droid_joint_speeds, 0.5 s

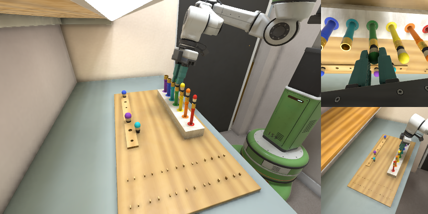R joints 59 105 -95 132 85 -68 60, 800 1 1085, 25 7 -97, -26 97 0, 18. Torso joints 466. Camera 1030 531 1293, -24 -83 -51, -96 28 1

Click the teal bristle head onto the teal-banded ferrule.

[-0.02, 0.00, 0.01, -0.03, 0.01, -0.01, -0.01, 0.69, 0.000]
